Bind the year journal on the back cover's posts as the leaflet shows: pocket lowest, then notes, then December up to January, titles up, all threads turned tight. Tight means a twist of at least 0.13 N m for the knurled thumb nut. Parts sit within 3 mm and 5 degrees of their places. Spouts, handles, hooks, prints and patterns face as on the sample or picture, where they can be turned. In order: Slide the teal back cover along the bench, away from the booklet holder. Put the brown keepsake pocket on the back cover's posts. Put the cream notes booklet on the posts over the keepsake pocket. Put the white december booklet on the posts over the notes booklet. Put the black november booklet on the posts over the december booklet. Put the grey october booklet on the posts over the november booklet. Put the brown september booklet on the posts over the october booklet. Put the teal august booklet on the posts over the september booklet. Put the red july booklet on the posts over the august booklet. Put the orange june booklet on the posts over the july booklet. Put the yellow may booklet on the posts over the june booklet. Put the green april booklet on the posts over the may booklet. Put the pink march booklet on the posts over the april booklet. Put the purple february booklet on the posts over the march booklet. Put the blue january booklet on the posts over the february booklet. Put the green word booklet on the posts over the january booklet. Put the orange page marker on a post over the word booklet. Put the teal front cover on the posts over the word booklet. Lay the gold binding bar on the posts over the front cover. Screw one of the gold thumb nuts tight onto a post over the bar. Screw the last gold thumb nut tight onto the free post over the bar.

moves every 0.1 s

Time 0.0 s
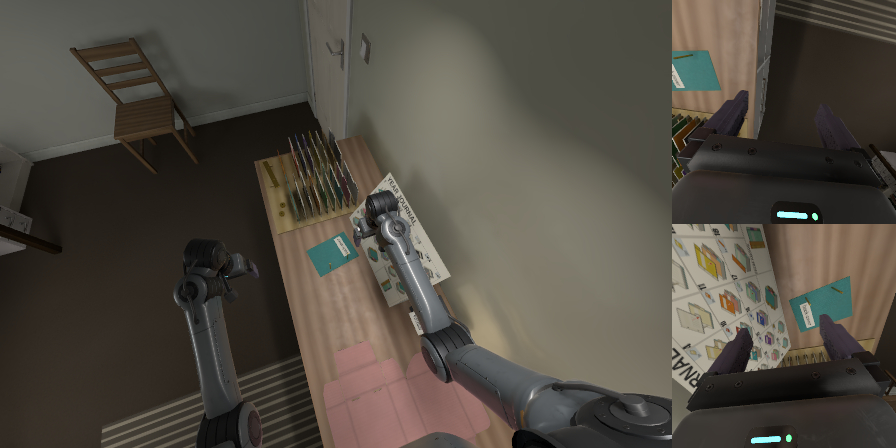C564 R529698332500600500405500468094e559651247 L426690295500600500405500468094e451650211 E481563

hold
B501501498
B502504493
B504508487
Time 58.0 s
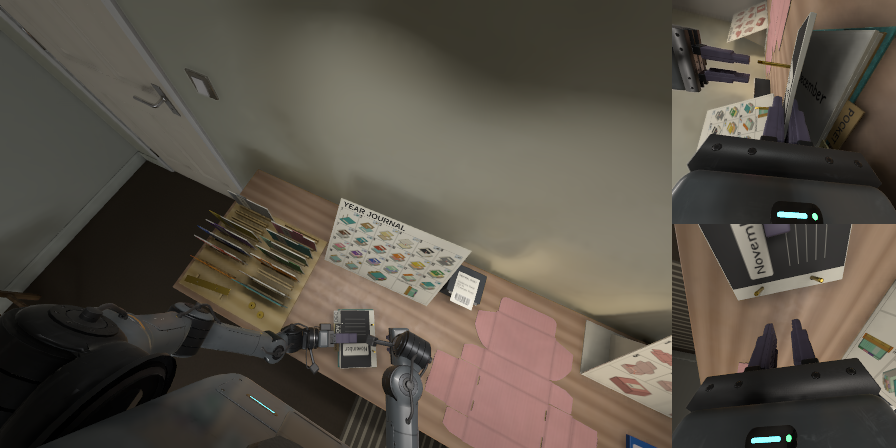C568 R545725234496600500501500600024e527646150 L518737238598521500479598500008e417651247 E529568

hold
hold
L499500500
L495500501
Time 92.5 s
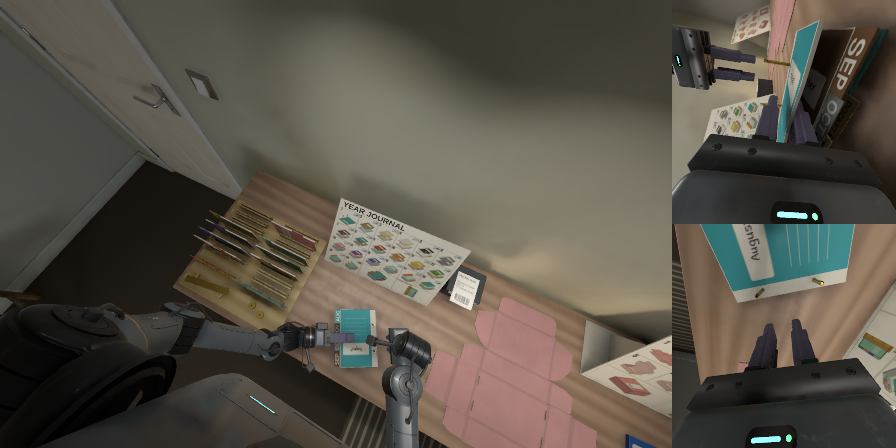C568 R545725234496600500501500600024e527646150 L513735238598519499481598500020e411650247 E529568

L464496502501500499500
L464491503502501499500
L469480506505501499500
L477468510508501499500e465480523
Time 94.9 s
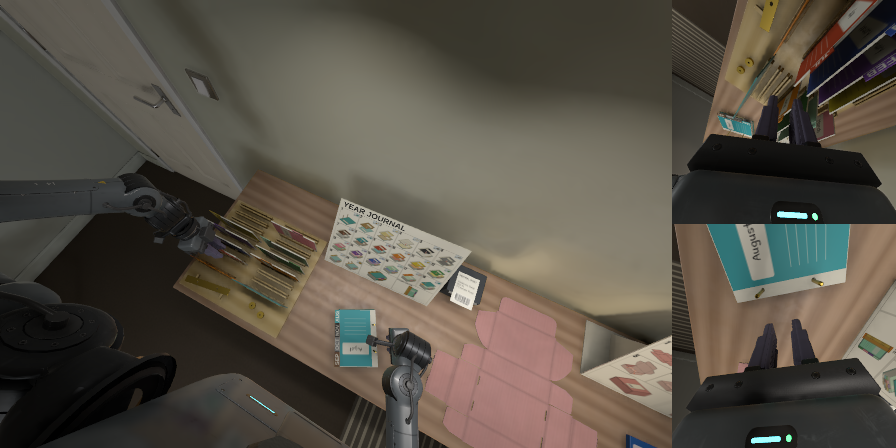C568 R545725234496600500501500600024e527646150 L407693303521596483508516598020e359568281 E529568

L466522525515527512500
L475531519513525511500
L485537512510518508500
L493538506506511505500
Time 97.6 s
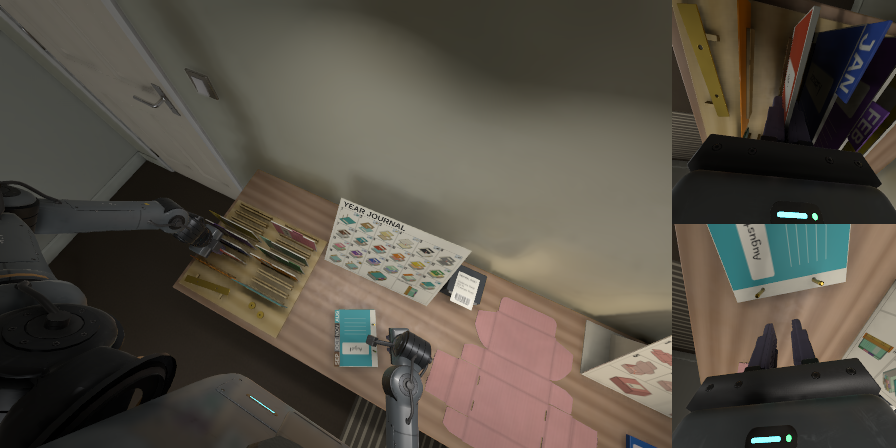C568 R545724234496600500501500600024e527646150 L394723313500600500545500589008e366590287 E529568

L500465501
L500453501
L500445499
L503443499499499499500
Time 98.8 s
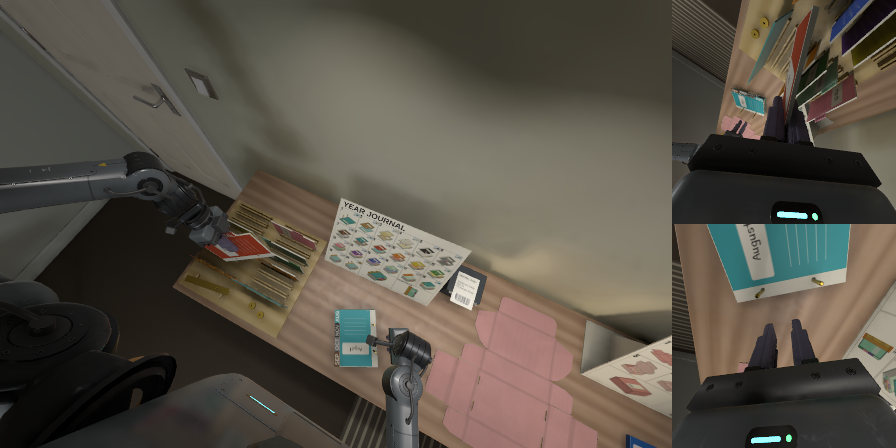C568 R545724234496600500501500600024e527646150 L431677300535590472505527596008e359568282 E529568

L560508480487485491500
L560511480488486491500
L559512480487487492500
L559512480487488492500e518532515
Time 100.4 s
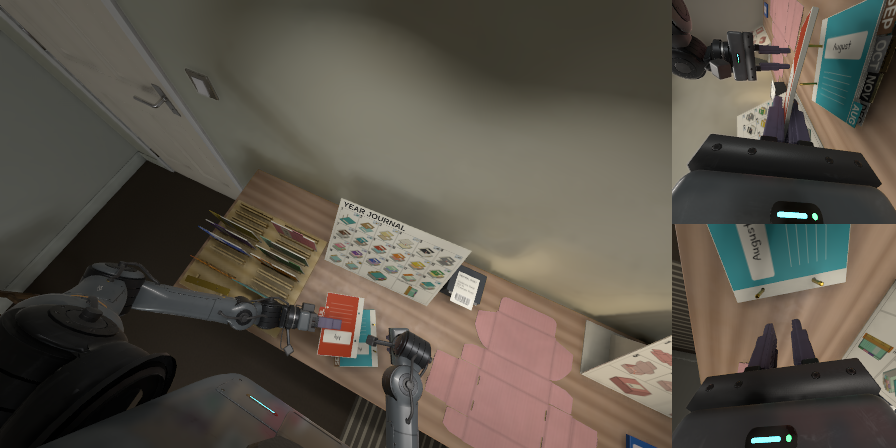C568 R545725234496600500501500600024e527646150 L504711246596527489475596513008e385633266 E529568

L515528468488486489500
L516525480492491490500
L517520490496496491500
L514515497498498493500
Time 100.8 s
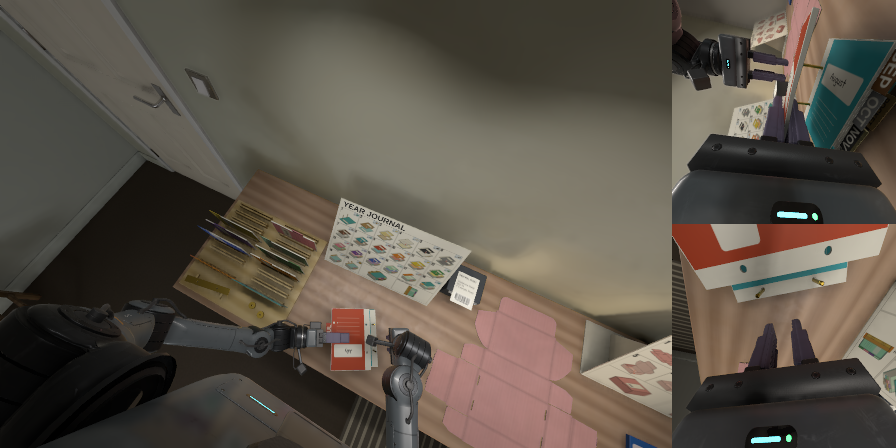C568 R545725234496600500501500600024e527646150 L512721239599511499489599501008e398645248 E529568

L510510499499499496500
L505505499
hold
hold
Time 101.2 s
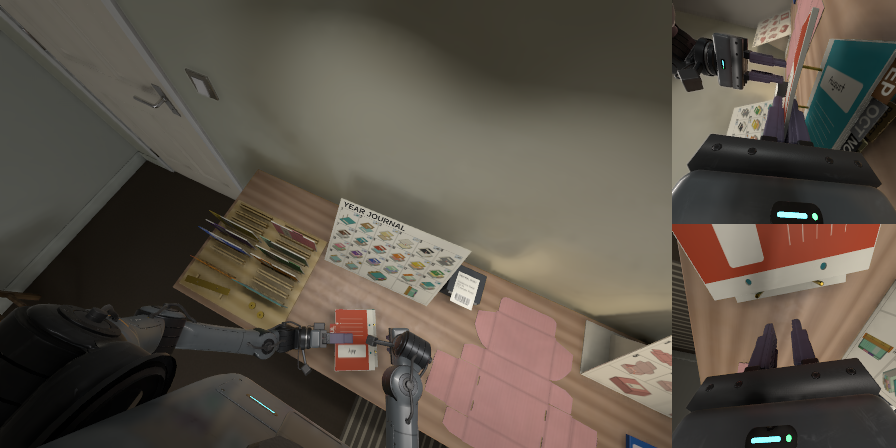C568 R545725234496600500501500600024e527646150 L514723238600508499492600500008e404647245 E529568

hold
L505501501
L510502501500501500500
L512502501
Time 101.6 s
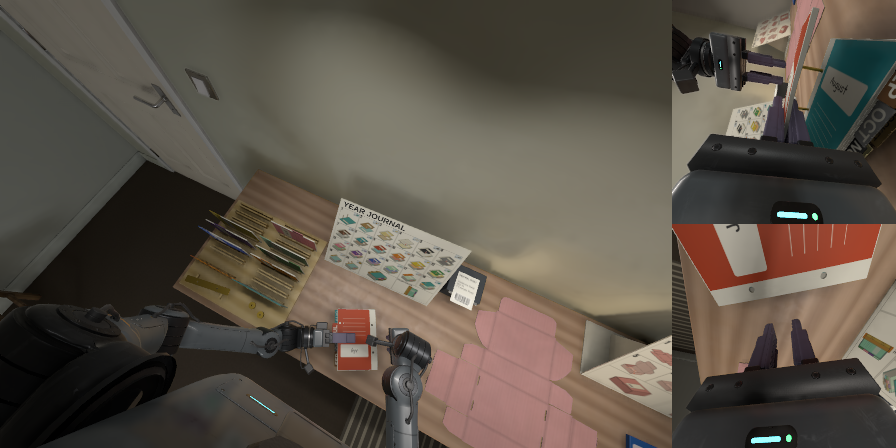C568 R545725234496600500501500600024e527646150 L516723239600508498492600500008e405648246 E529568

L509502501
L505503500
L501504500
L499506500
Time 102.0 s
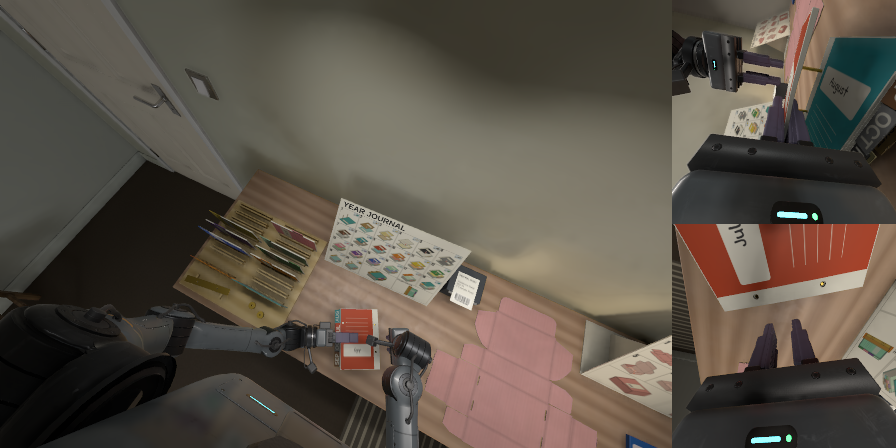C568 R545725234496600500501500600024e527646150 L518725239600509498491600500008e408649245 E529568

L500509500
L501513500500500502500
L501516500500500506500
L500517500500500507500
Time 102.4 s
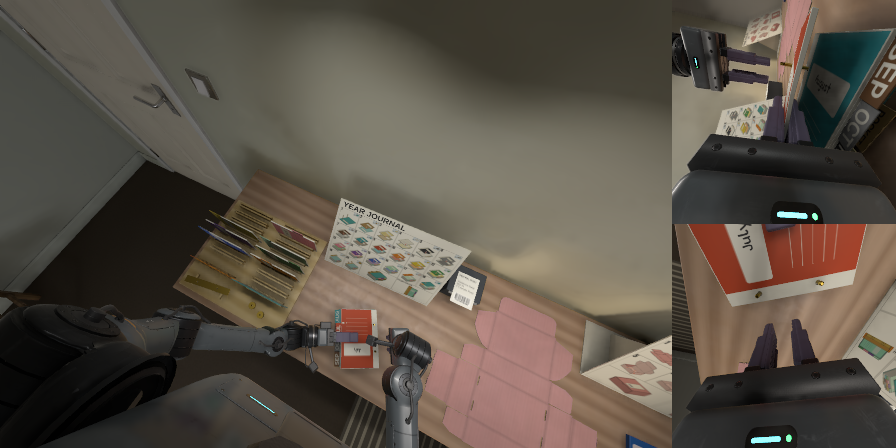C568 R545725234496600500501500600024e527646150 L518731239599514498486599500008e411650244 E529568

L500516500500500507500
L501509500
L500503500
hold
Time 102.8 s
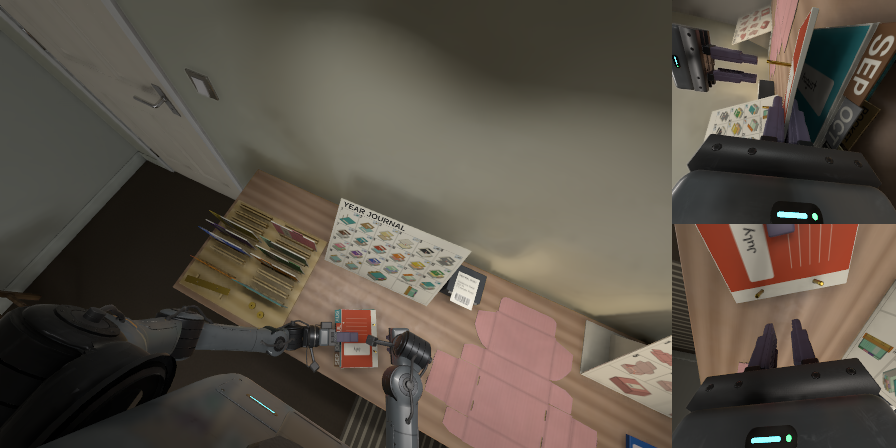C568 R545725234496600500501500600024e527646150 L519734239598519498481598500008e413650244 E529568

hold
L500500500500500500512
hold
hold
hold
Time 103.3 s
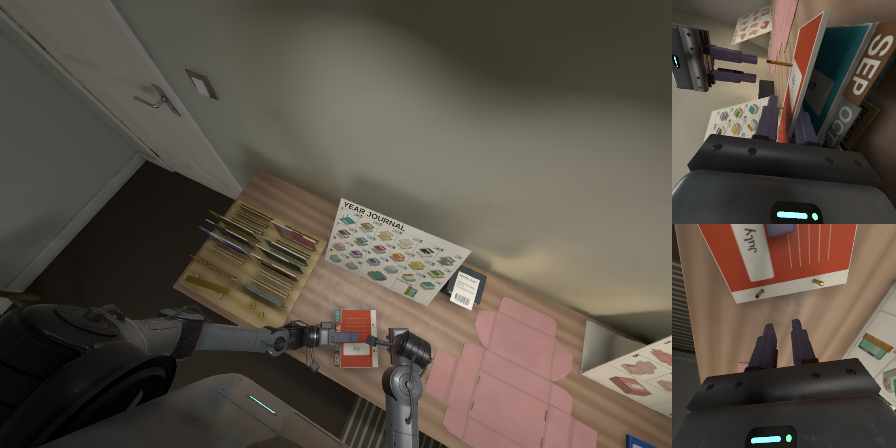C568 R545725234496600500501500600024e527646150 L519734239598519498481598500020e413650244 E529568

L499500500
L495500500
L489500500
L480500500
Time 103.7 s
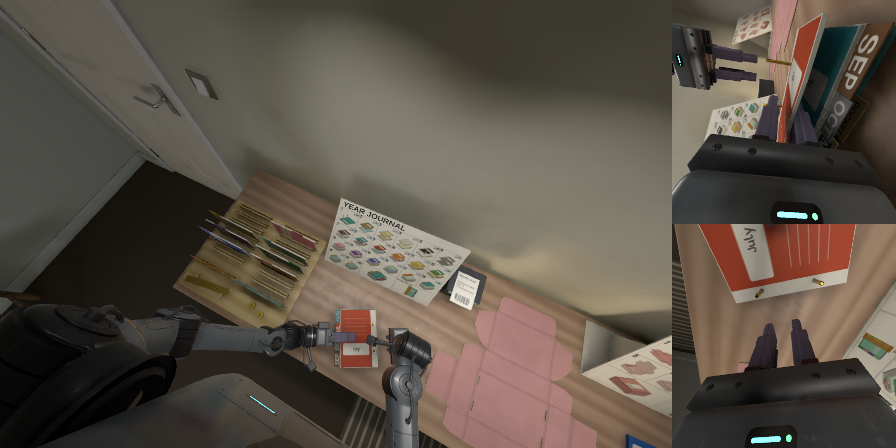C568 R545725234496600500501500600024e527646150 L515734239598519498481598500020e411650244 E529568

L471499501
L465497501501500500500
L464494502502500500500e473489508
L469484505504501500500e469486513
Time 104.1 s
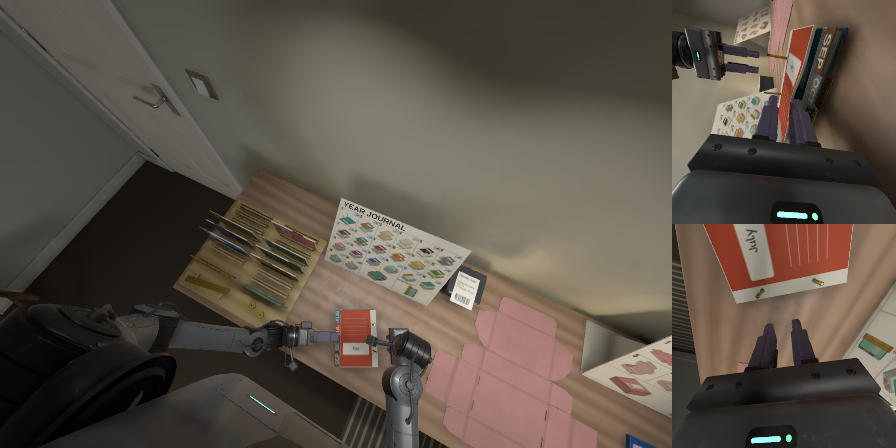C568 R545725234496600500501500600024e527646150 L500732239598519498481598502020e401646246 E529568

L476472509507501499500e466482515
L484460512510502499500
L490452513511502499500
L492451517513504500500
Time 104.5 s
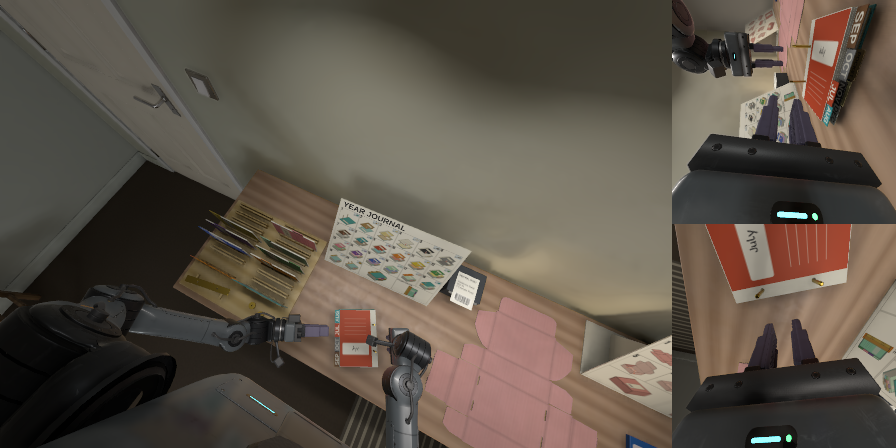C568 R545725234496600500501500600024e527646150 L494714245598519498482597518020e385636255 E529568

L490455518514506503500
L484464523515510509500
L478474526516515515500
L473483530517520520500
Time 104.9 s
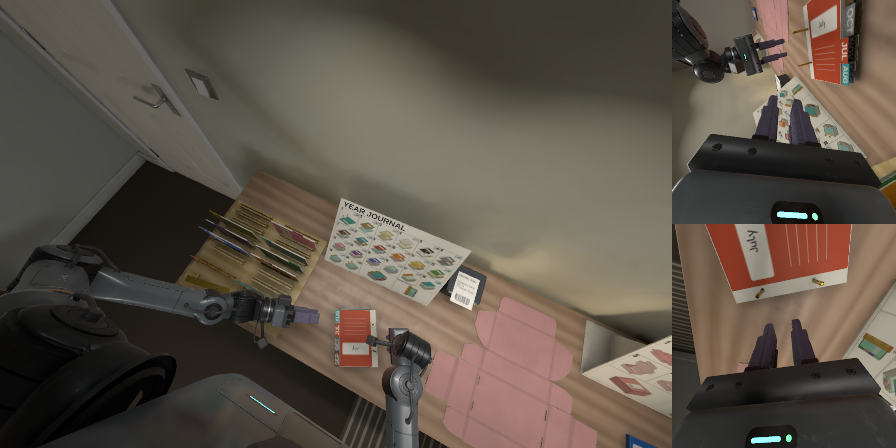C568 R545725234496600500501500600024e527646150 L486699256592538487471585544020e372618271 E529568

L469491532518523523500
L466494534520525523500
L464494535521527523500
L463493536521529523500
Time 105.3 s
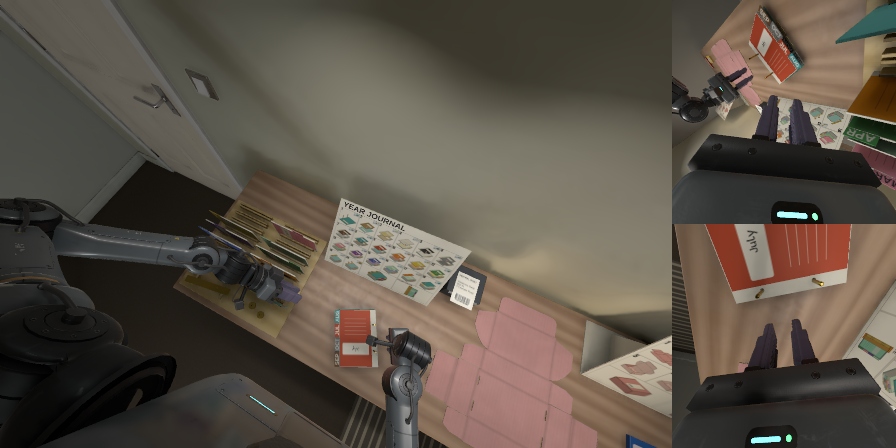C568 R545725234496600500501500600024e527646150 L470696271564572474471554579020e368598284 E529568

L464493538521530522500
L464494538521531521500
L465496537522532520500
L469504534521534519500
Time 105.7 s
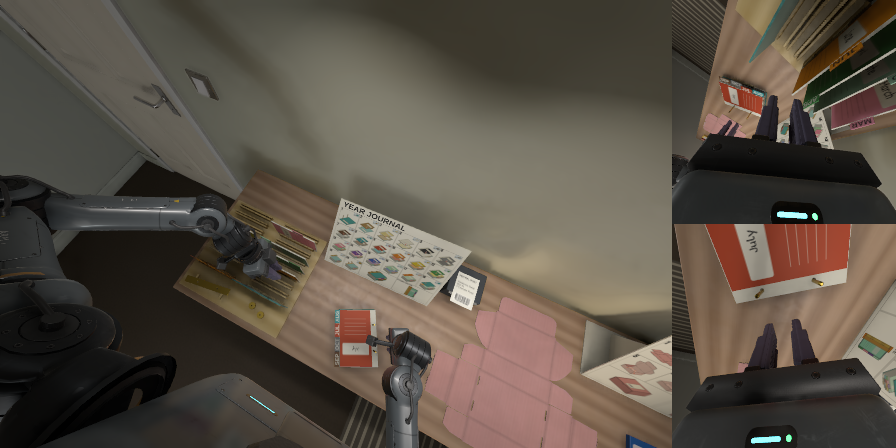C568 R545725234496600500501500600024e527646150 L454694287526595481503519598020e370592291 E529568

L475513529520534517500e520512516
L483524521517529514500
L489532515513523511500
L494536507507516508500
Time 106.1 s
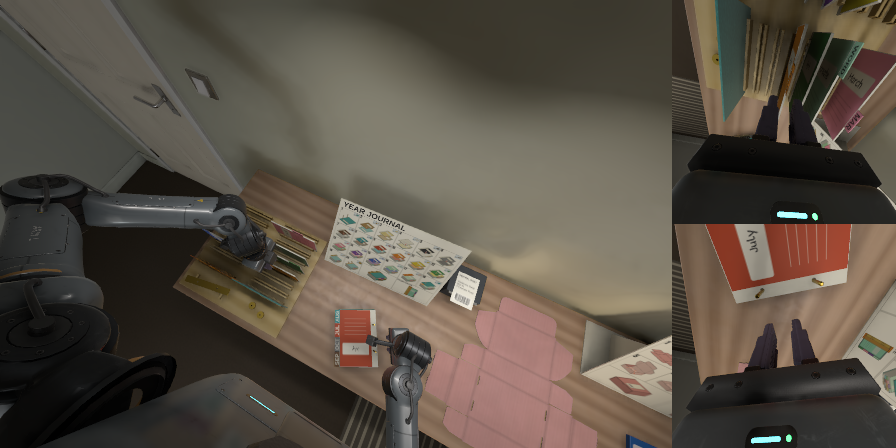C568 R545725234496600500501500600024e527646150 L447704296502600498541501591020e378599296 E529568

L498536503504508504500
L499535501502503501500
L500534500
L501530500
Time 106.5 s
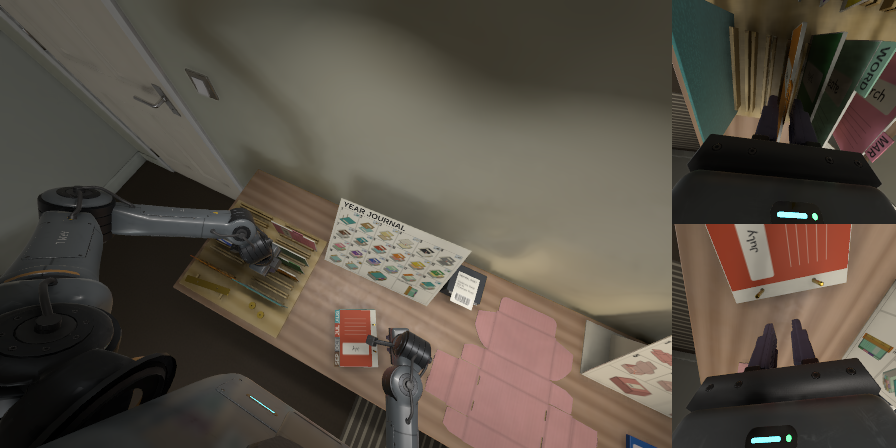C568 R545725234496600500501500600024e527646150 L446720296500600500545500589020e383607295 E529568

L501525499
L500518500
L500511500
L500505500
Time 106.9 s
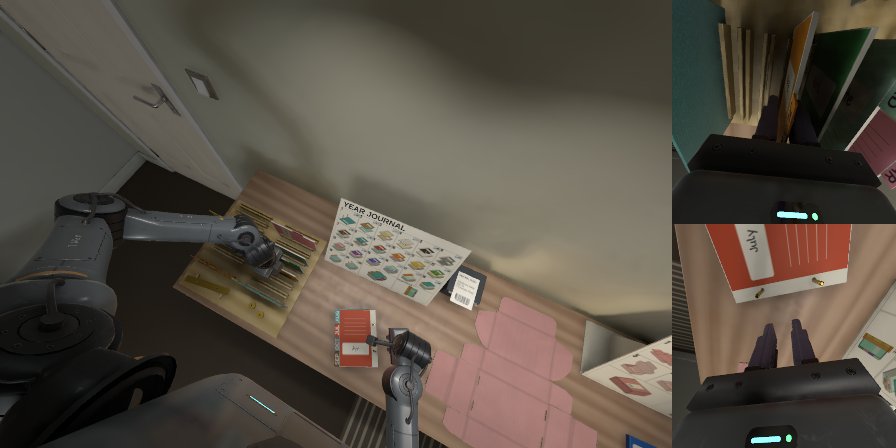C568 R545725234496600500501500600024e527646150 L446727296500600500545500589020e385611294 E529568

hold
hold
hold
L500500500500500500493
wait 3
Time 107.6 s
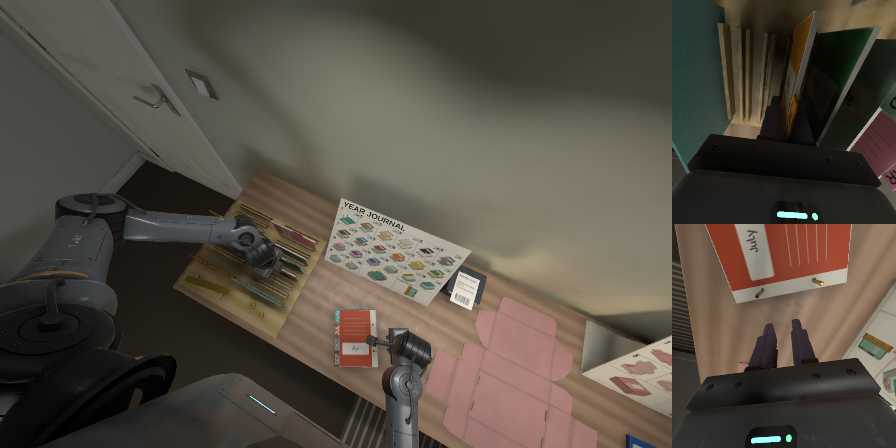C568 R545725234496600500501500600024e527646150 L446727296500600500545500589013e385611294 E529568

L500499500500500500495
hold
L500500501500500500497
hold
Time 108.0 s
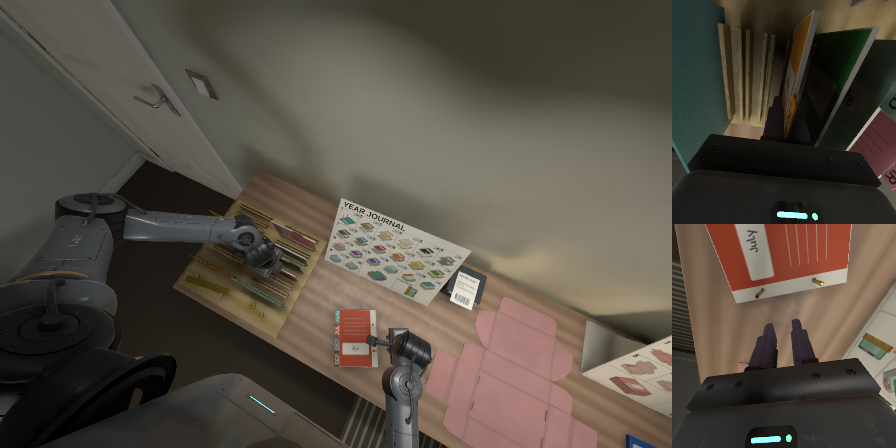C568 R545725234496600500501500600024e527646150 L446727296500600500545500589008e385611294 E529568

L500500500
hold
L500496500
L500490500
L500479500
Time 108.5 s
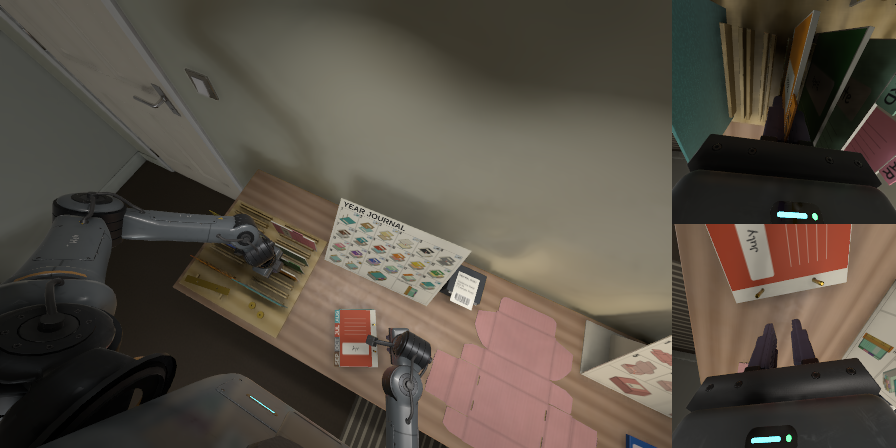C568 R545725234496600500501500600024e527646150 L447725296500600500545500589008e385610294 E529568

L499466500
L500455501
L500447500
L502443499499498500500
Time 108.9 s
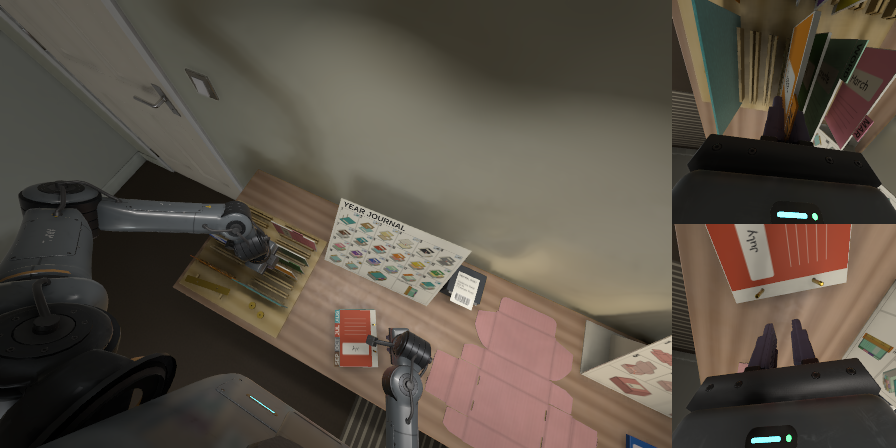C568 R545725234496600500501500600024e527646150 L446706296501600500545499589008e379602295 E529568

L505444498497496498500
L511450495492491494500e490475503
L519457492487484489500e488474500
L530468488482477485500
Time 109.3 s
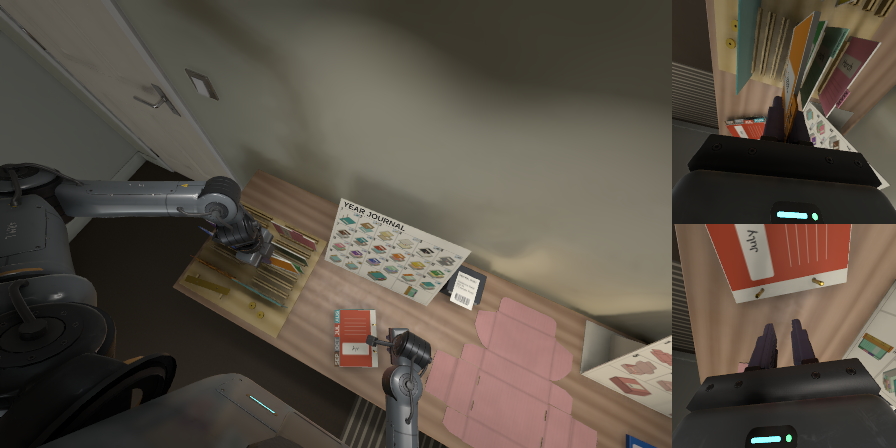C568 R545725234496600500501500600024e527646150 L451683294511599491532505595008e375591296 E529568

L540481484477473483500
L548495482474472482500
L553508482474472482500
L554517481474473483500
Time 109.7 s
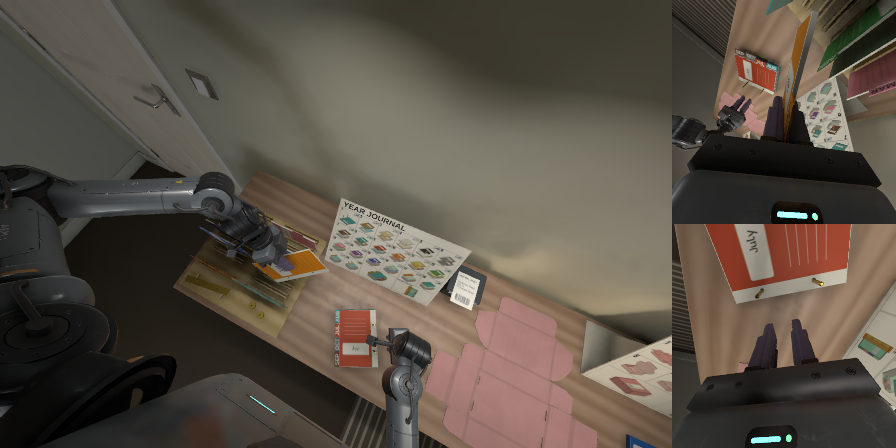C568 R545725234496600500501500600024e527646150 L471680286544584468497537593008e374593295 E529568

L553522480474474484500
L549524477476475485500
L541526471477476487500
L531528465478476489500
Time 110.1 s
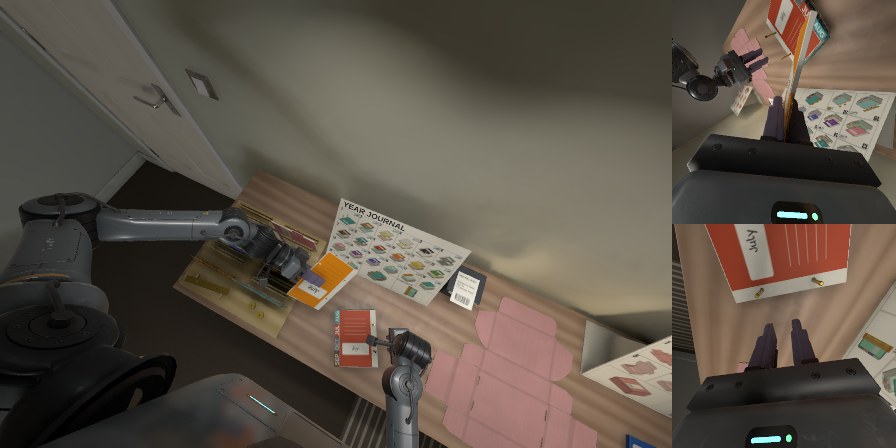C568 R545725234496600500501500600024e527647150 L492690276573558463478571567008e379609290 E529568

L523529460480476491500
L517530456481476492500
L514531454481476491500
L513532454482478491500
